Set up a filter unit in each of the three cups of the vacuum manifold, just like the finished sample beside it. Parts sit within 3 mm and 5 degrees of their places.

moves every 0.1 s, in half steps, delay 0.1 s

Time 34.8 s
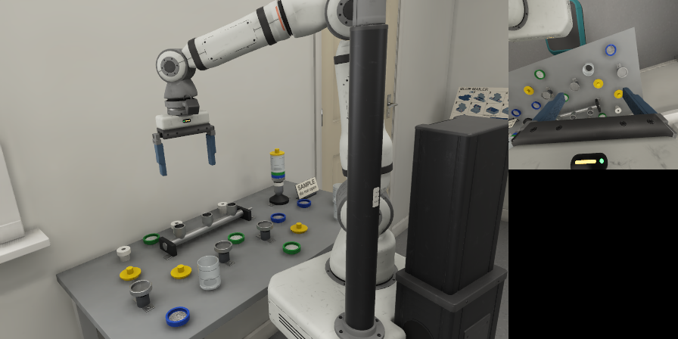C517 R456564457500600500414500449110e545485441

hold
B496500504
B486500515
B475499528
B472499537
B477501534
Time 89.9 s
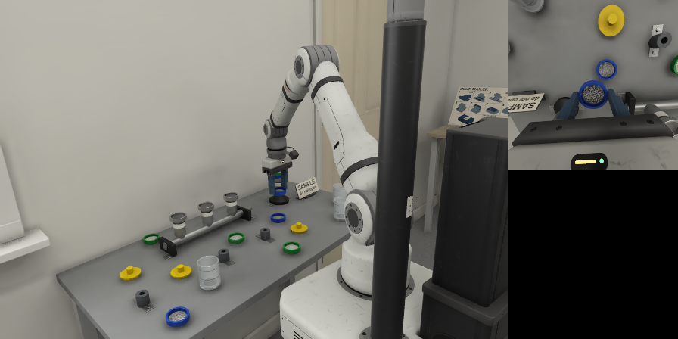C517 R509621564500600500428500431054e535510492

R404460467
R401460476
R400460482
R399462485
R403466487
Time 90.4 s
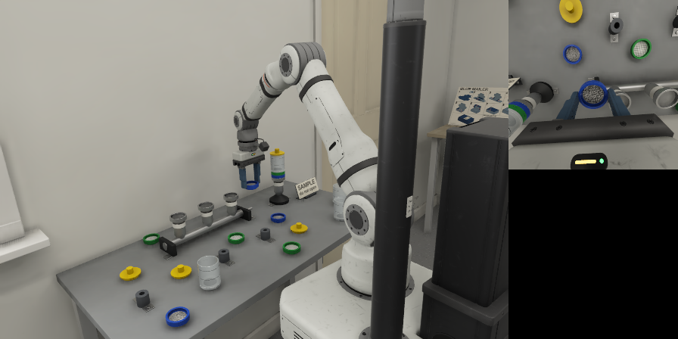C517 R484611558500600500428500431054e525510487

R417482489
R438498492
R466516497
R487524499
R500522500
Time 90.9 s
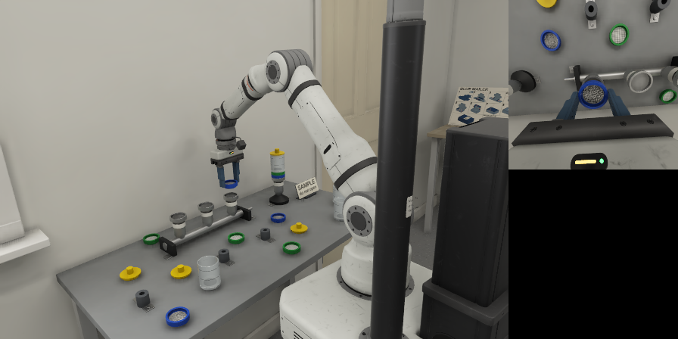C517 R470611556500600500428500431054e519513487

R502514499
hold
R500502500
hold
hold
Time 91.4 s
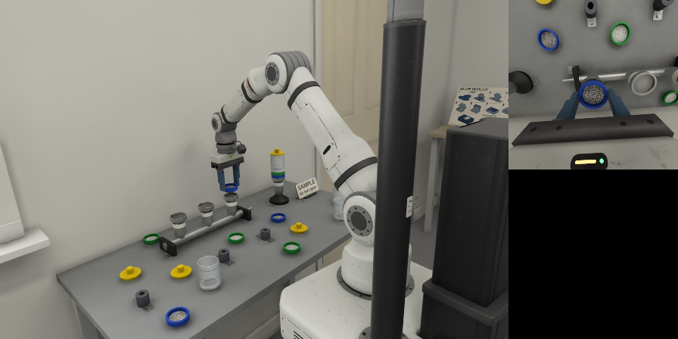C517 R471613556500600500428500431054e518514488

hold
R500508500
R500518500
R500522500
R500516500
R502514499
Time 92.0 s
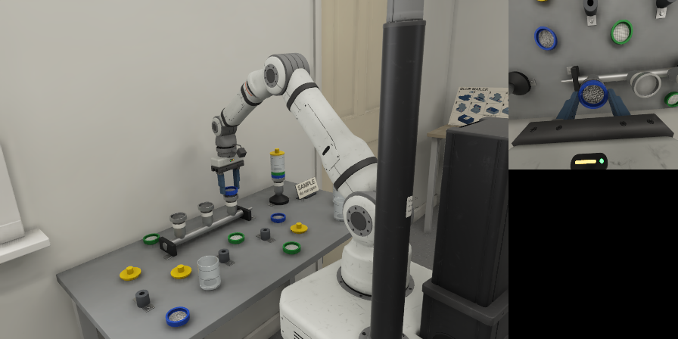C517 R470617556500600500428500431054e518515489

R502514499
R500510500
R500506500500500500511
hold
hold
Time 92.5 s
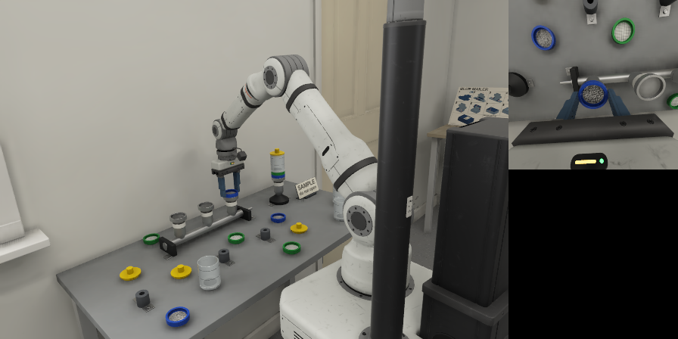C517 R471619556500600500428500431054e517516489

hold
hold
hold
R500496500500500500503
R500480500
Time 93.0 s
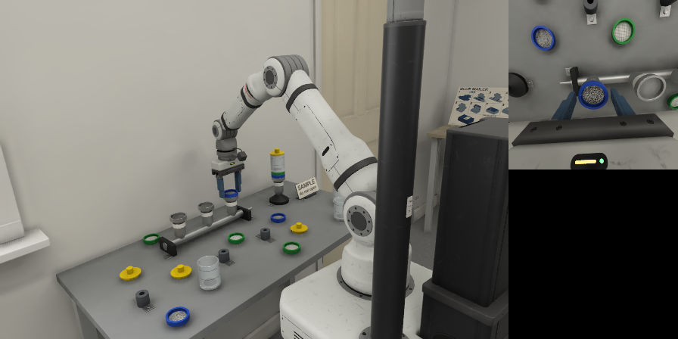C517 R471619556500600500428500431068e517516489

R504462499500500500504
R524452500
R550458499500500500503
R583480496
R603504494
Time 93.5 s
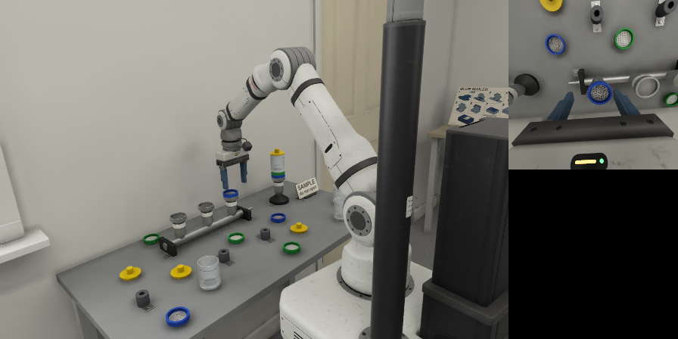C517 R480610556500600500428500431075e524510486

R613524495
R613536498
R604552496
R591566495500500500503
R565576496
